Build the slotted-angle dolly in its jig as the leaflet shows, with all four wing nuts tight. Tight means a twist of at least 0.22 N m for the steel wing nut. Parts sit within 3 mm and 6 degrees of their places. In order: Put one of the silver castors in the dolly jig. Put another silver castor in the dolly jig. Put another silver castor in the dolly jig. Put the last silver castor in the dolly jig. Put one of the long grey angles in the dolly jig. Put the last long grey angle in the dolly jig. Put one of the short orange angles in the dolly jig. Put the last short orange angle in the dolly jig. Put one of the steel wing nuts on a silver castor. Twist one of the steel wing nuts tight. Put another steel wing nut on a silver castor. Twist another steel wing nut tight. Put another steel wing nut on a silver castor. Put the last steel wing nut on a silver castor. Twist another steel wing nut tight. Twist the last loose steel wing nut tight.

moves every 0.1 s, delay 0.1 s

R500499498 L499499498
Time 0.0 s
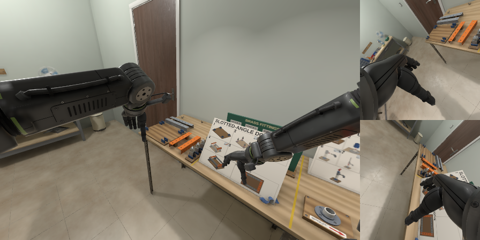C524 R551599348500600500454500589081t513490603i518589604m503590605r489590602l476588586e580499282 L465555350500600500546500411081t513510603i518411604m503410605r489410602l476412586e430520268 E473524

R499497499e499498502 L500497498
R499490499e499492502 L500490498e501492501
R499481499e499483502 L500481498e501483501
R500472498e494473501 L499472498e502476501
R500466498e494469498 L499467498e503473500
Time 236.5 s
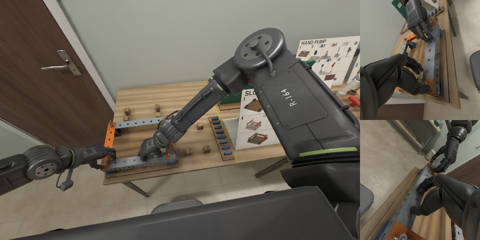C554 R469635301500600500401500485041t512513605i521566605m505566605r491534555l482533550e544540321 L425632295499600500428499431038t515485605i520435605m505435605r492466555l482468550e369553228 E491554

L497500515t496503500
L501500516t495502499
Ri499501500 L506500515
Rm501502501 L511499513t495497499
Rt502504500i499501500 L514499509t496495500
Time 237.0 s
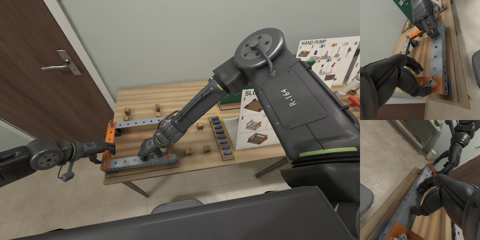C554 R470635301500600500401500485041t512512604i520566605m505566605r491534555l482533550e544540321 L424632301499600500428499431045t513492604i520435605m505435605r492466555l482468550e369553233 E491554

L515499505t497493500
L516500500t499492500
L516500495t501492500
Ri500500501 L514500491t503492500
Rt501505500 L511500488t504493500
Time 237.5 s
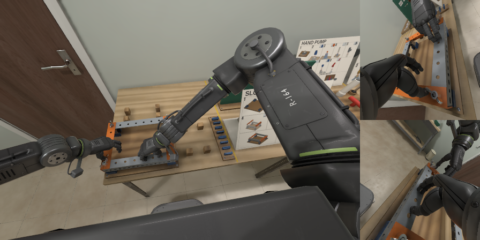C554 R470635300500600500401500485041t513512604i520566605m505566605r491534555l482533550e544540320 L430632302499600500428499431042t507489604i520435605m505435605r492466555l482468550e370554238 E491554

L507500485t505495500
L502500484t506497500
L498500484t506500500
Ri500499500 L493500486t506502501
L490500488t505504501
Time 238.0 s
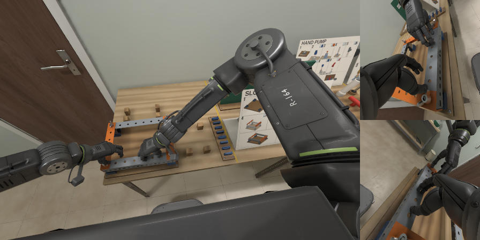C554 R469635300499600500401499485041t513513605i520566606m505566605r491534555l482533550e544540320 L432632297499600500428499431033t511481604i520435605m505435605r492466555l482468550e369554234 E491554

L486501492t503506501
Ri500499499 L484501497t501507501
L484501502t499508500
Rt501505500i500498499 L486500507t498508500
L489500511t497507500
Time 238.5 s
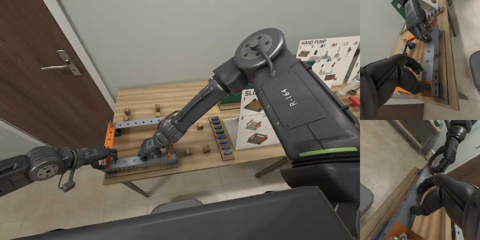C554 R469635301500600500401500485040t513513604i520566605m505566605r491534555l482533550e544540321 L427632294499600500428499431037t517484605i520435605m505435605r492466555l482468550e369553228 E491554

Ri500500501m500501502 L492500513t496505500
L496500515t495504500
L501500515t494502500
Ri500501500 L506500515t493500500
L510500512t493497500
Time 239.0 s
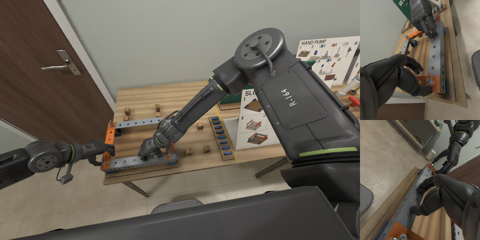C554 R469635301500600500401500485040t512513605i520564605m505566605r491534555l482533550e544540321 L424632299499600500428499431045t516492605i520435605m505435605r492466555l482468550e369553231 E491554

Ri500502500 L513500509t494495500
L514500505t496493499
Rm501502501 L516499501t498491499
L516499497t501490499
Ri500501500 L515499492t503491500
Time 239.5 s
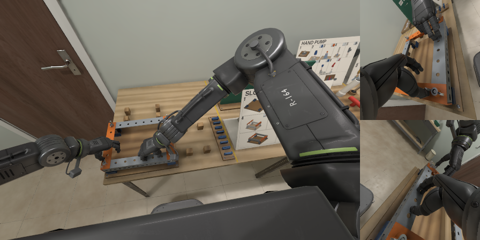C554 R470635301500600500401500485041t513512605i520565605m505565605r491534555l482533550e545540321 L428633303499600500428499431044t508492604i520435605m505435605r492466555l482468550e370554237 E491554

L512500488t505492500
Rt501506499 L508500485t505494500
L503500484t506496500
L498500484t506499501
Rt501506500 L494501486t506502501
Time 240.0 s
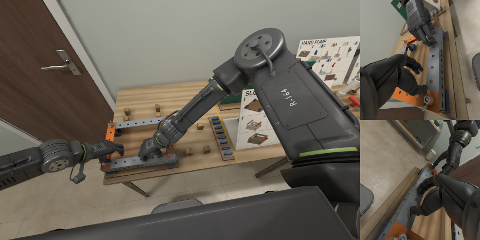C554 R470635300500600500401500485041t513513604i520566605m506566605r491534555l482533550e544540320 L433632298499600500428500431034t509481603i520435605m505435605r492466555l482468550e369555235 E491554

L490501488t505504501
L487501492t504506501
Rm500501501 L484501496t501508501
L484500501t499508500
Ri500499500 L486500505t498508500
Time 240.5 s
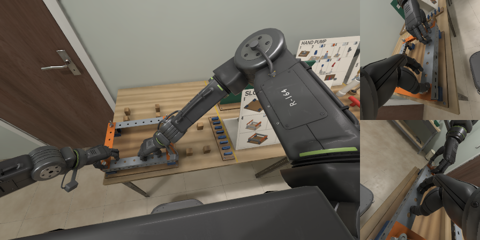C554 R469635301500600500401500485041t513513604i520566605m506566605r491534555l482533550e544540321 L428633294499600500428499431034t517482604i520435605m505435605r492466555l482468550e369554229 E491554

Rt501506500 L488500510t497507500
L492500513t496506500
L495500515t495504500
L500500515t494503500
L504500515t493500500
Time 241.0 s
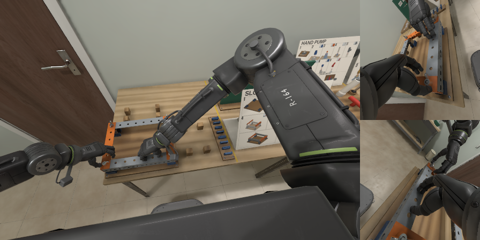C554 R469635301500600500401500485041t513513604i520566605m505566605r491534555l482533550e544540321 L424633298499600500428499431043t517490605i520435605m505435605r492466555l482468550e369554230 E491554

Ri500499500 L509500513t493498500
Rm500501502 L512500510t494495499e500499516
L515500506t496493499e501500515
L516499502t498492499e501498513
L516499497t500492500e501500508
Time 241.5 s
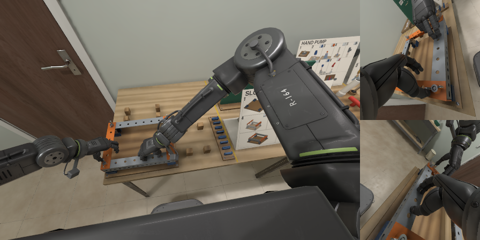C554 R470635301500600500401500485041t513512605i520566605m505565605r491534555l482533550e544540321 L427633303499600500428499431046t509493604i520435605m505435605r492466555l482468550e370554236 E491554

L515499493t502492500
Rt501507500 L513500489t504492500
L508500486t506493500
L503500485t507495500
Rt501507499 L499501485t507497501
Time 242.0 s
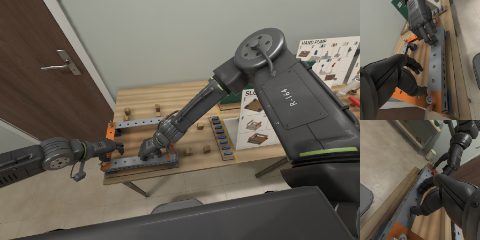C554 R470635300500600500401500485040t513512605i520565605m505565605r491534555l482533550e545540320 L432633300499600500428500431037t508485604i520435605m505435605r492466555l482468550e370554237 E491554

Rt501507499 L496501488t507500501
L495501492t506503501
L496500495t505505501
Lt503507501
Lt501508500
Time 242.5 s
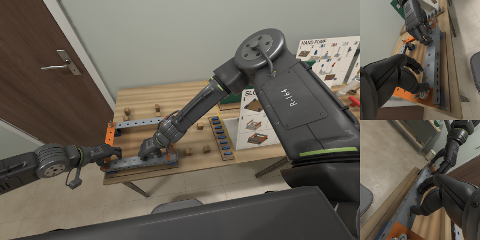C554 R469635300499600500401499485039t513514604i520565605m505566605r491534555l482533550e545541321 L431633296499600500428499431033t515480604i520435605m505435605r492466555l482468550e369554232 E491554

L500500500t499508500
Rm500502501 Lt498507500
Rt500505500 Lt497507500
Rt500504500 Lt496506500
Lt495505500
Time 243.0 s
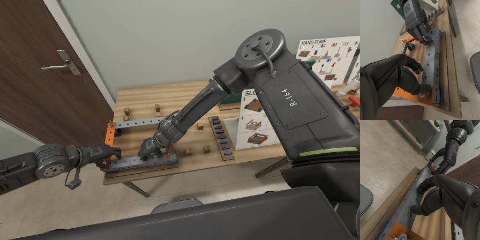C554 R469635300499600500401499485038t513515604i520565605m505566605r491534555l482533550e545541321 L431633295499600500428499431039t516486605i520435605m505435605r492466555l482468550e369554232 E491554

Rm500501501
L499500499t495503500
Rt500503500 L497500496
Ri500501500 L494500495t495501499
Rt500502501 L490500496
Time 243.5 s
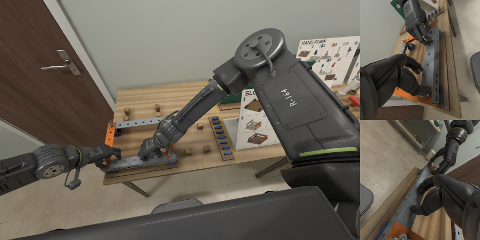C554 R469635300500600500401500485038t513515604i520565605m505566605r491534555l482533550e544540321 L430633295499600500428499431042t514489605i520435605m505435605r492466555l482468550e369554232 E491554

L487500499
L486500502t498502500
Rt500501500 L487500506
Rm501501501 L490500509
Rt501500500 L493500512
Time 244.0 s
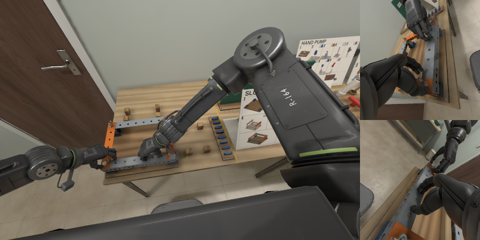C554 R469635301500600500401500485039t512515605i520566605m505566605r491534555l482533550e544540321 L425633295499600500428500431040t512487604i520435605m505435605r492466555l482468550e369553228 E491554

Ri500499500 L496500514
L500500514t497500500
L504500514
Rt500500501m501502502 L508500512t497497500
Ri500500501 L511500510t498496500
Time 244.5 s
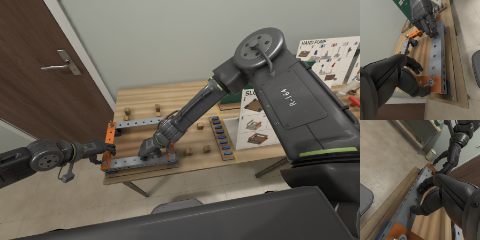C554 R469635301500600500401500485039t513514604i520565605m505565605r491534555l482533550e544540321 L424633300499600500428499431044t512491604i520435605m505435605r492466555l482468550e369553232 E491554

L514500507t498495500
L516499503t499493500
Ri500501500m501503501 L516499499t500492500
L515499495t502492500
Rt500499500m500504501 L513500492t504493500
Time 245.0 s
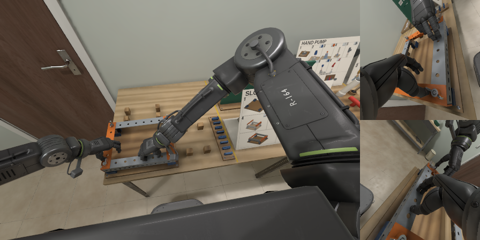C554 R470635300500600500401500485038t513514605i520565606m506565606r491534555l482533550e545540321 L429633303499600500428499431043t508490604i520435605m505435605r492466555l482468550e370554238 E491554

L510500489t505494500
L506500486t505496500
Rt500499500 L502500485t506498500
Rt500498500i500501500 L499500486t506500500
L495501488t506502500
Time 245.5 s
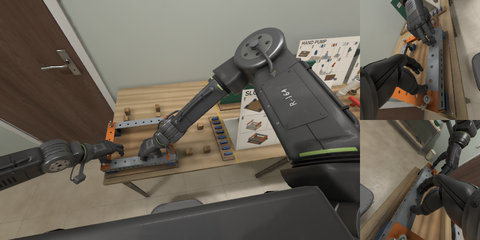C554 R469635300500600500401500485039t513514605i520565605m505565605r491534555l482533550e544540320 L432633298499600500428500431035t510482604i520435605m505435605r492466555l482468550e370555236 E491554

L493501490t504504500
L492501493t503505501
Rt500497500m500504501 L492500495t501507501
L493500498t500508501
L493500499t498509500
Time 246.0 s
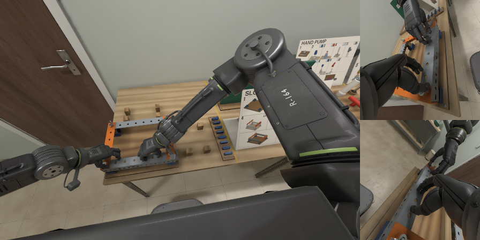C554 R469635300499600500401499485039t513514604i520566605m505565605r491534555l482533550e544540321 L430633295499600500428499431034t517481604i520435605m505435605r492466555l482468550e369554231 E491554

L494500500t496510500
L494500500t495510500
Rt500496501 L495501501t494510500
L495501501t493511500
Lt491511500
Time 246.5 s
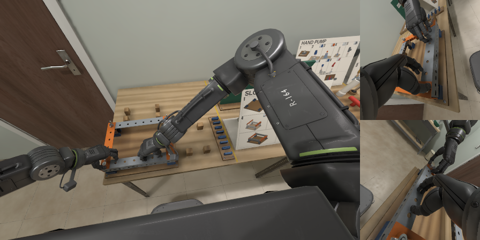C554 R469635300499600500401499485039t513514604i520566605m505566605r491534555l482533550e544541321 L427633294499600500428499431036t518483604i520435605m505435605r492466555l482468550e369554229 E491554

Rt500495501 Lt490512500
Lt489512500
Rt500494501i501499500 Lt489512499
Lt488512499
Rt500493501 Lt488512499
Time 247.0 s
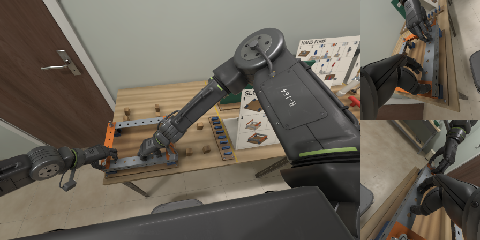C554 R469635300500600500401500485039t513515604i520566605m505566605r491534555l482533550e544540321 L427633294499600500428499430038t517485605i520435605m505435605r492466555l482468550e369554229 E491554

Rm501503502 Lt487513499
Lt487513498
Rt500492501 Lt487513498
Lt486513498
Ri499500500m501503501
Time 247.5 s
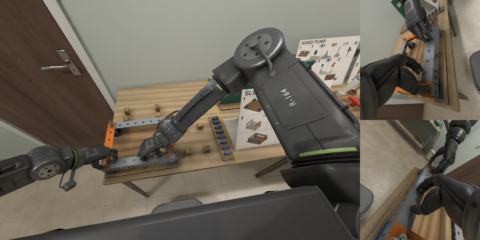C554 R469635301500600500401500485039t513515605i521566605m505566605r491534555l482533550e543540321 L427633294499600500428499430038t515486604i520435605m505435605r492466555l482468550e369554229 E491554

R502507500t500491500 L497500501
R502498500 L501501502t486513498
R503486500t500489500i500502500m501504501 L505500502
R508473502t500486499i500507500m500510501 L505491502
R514465504t500493499i500510500m499509499 L503481501501501499500
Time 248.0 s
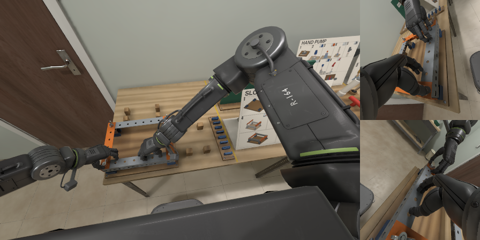C554 R470634301500600500401500485047t513507605i520566605m506569606r491534555l482533550e544539320 L428633294499600500428499430043t512490605i520435605m505435605r492466555l482468550e369554229 E491554

R515472503t500498500m499505499e513470494 L501479500t489506497
Rt500502500e517493499 Lt490504497
R504495500e519514503 Lt495499499
Re524529505 Lt508492501
Re530539505 Lt510491502
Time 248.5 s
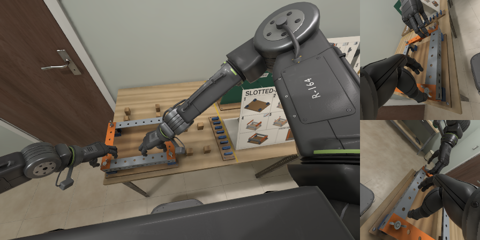C554 R474624302500600500401500486061t513502604i520576605m505576605r491534555l482533550e552531319 L429628295500600500428500431049t502497602i520435605m505435605r492466555l482468550e369553227 E491554

Re533548503 Lt509493501
Re534557499
Re530563494 Lt502498500
Re526564490
Re521563486
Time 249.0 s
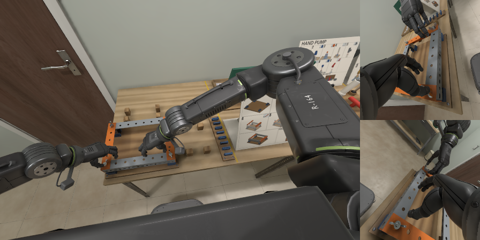C554 R474624302500600500401500485060t513503604i520576605m505576605r491534555l482533550e564552319 L429628295500600500428500431041t512488604i520435605m505435605r492466555l482468550e369553227 E491554

Re516563482 Lt500501500i500499500m500499500
R513495504e523546481 L495491499t500506500i500493500m500493500
R532488511e536518482 L485479499t500510500i500490500m500490500
R549481516 L472468499500500501500i500491500
R558478519 L461464498
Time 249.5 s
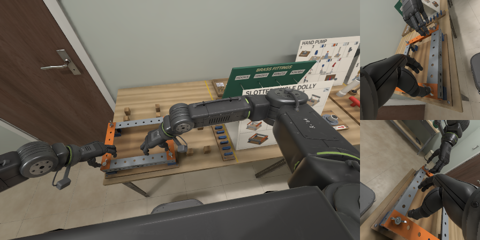C554 R478622303500600500401500485060t513503604i520576605m505576605r491534555l482533550e575573312 L427625294500600500428500431050t512492604i520429605m505429605r492466555l482468550e369552224 E491554

R560476520 L457465498e506498466
R560477521 L458469499e505501472
R555478520 L465475499
R549481518 L473482499
R539484514 L483488499
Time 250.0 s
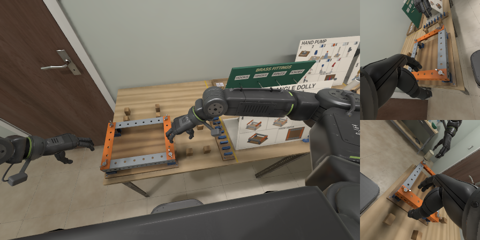C554 R502613312499600500401499485060t513503604i520576605m505576605r491534555l482533550e597564303 L410612294500600500428500431060t512497604i520424605m505425605r492466555l482468550e371551211 E491554

R528489509
R517493505
hold
R503498501
R501499500
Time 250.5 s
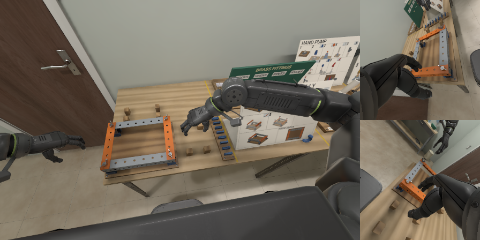C554 R513609316500600500401500485060t513503604i520576605m505576605r491534555l482533550e605560296 L406609294500600500428500431060t512497604i520424605m505425605r492466555l482468550e371551209 E491554

hold
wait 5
R501500498
hold
hold
hold
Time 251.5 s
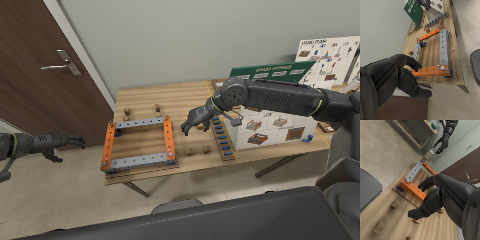C554 R514609316500600500401500485060t513503604i520576605m505576605r491534555l482533550e606560296 L406609294499600500428500431060t512497604i520424605m505425605r492466555l482468550e371551209 E491554

hold
hold
hold
hold
hold
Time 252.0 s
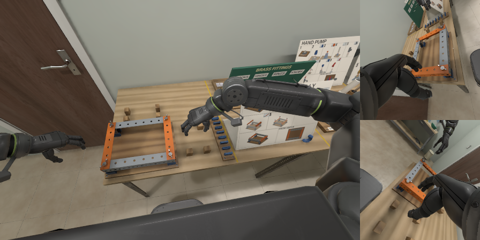C554 R514609316500600500401500485060t513503604i520576605m505576605r491534555l482533550e606560296 L406609294499600500428500431060t512497604i520424605m505425605r492466555l482468550e371551209 E491554

hold
hold
hold
hold
hold
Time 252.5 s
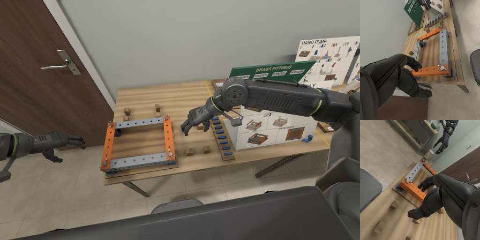C554 R514609316500600500401500485060t513503604i520576605m505576605r491534555l482533550e606560296 L406609294499600500428500431060t512497604i520424605m505425605r492466555l482468550e371551209 E491554

done
